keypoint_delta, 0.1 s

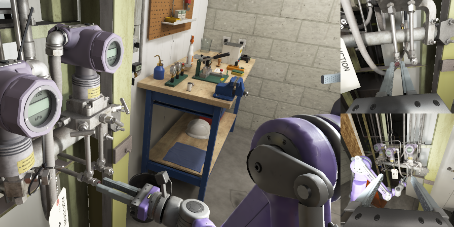R 343 127 478, -97 20 -10, -7 15 99, 80. L -122 467 533, -92 0 38, 38 0 92, 16. Camera 1495, 4 42 91, 100 -10 0

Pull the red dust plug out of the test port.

L496500502500500500500500500
